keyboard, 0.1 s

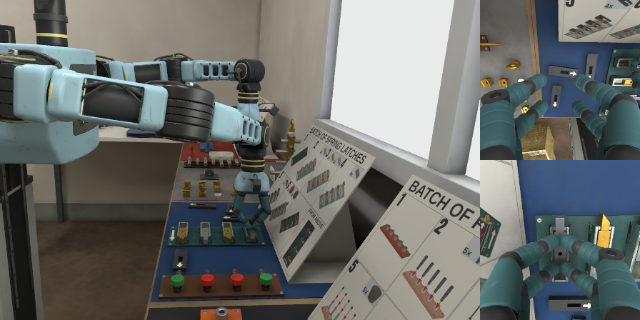R 43 376 886, 1 99 -10, -99 0 -10, 0, tips 19 -7 130, 19 8 130, -19 7 129, -19 -7 129. L 27 229 1093, 0 100 0, 10 0 -99, 30, tips 18 23 131, 19 -23 131, -19 -23 131, -19 23 131. Base. Camera 419, 1 24 97, 100 -4 0

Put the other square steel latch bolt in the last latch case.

R> d1 f1 s1 i1
